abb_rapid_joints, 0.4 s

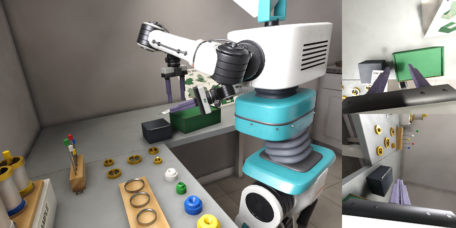R joints 51 20 -86 119 -10 -48 -25, 426 168 150, 60 76 -25, 16 19 97, 0. L joints 109 13 -111 73 -67 80 -132, 528 61 164, 0 0 -100, -12 -99 0, 67. Torso joints 398. Base. Camera -322 711 441, 77 -55 -32, -60 -79 -9
T_ROB_R: MoveAbsJ [50.5,19.8,-86.2,118.6,-9.6,-48.1,-24.7], vmax, fine, tool0;
T_ROB_R: g_MoveTo 0.3;
T_ROB_L: MoveAbsJ [109.1,13.1,-111.2,73.3,-67.2,80.3,-132.3], vmax, fine, tool0;
T_ROB_L: g_MoveTo 67.1;
Set_torso [398.2];
Set_base [0.0,0.0,0.0];

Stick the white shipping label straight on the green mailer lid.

T_ROB_R: MoveAbsJ [47.4,39.8,-84.5,127.9,-11.6,-34.4,-23.2], vmax, fine, tool0;
T_ROB_R: g_MoveTo 0.0;
T_ROB_L: MoveAbsJ [108.1,10.0,-110.6,69.5,-67.0,80.8,-132.6], vmax, fine, tool0;
T_ROB_L: g_MoveTo 36.9;
Set_base [0.0,0.1,0.0];
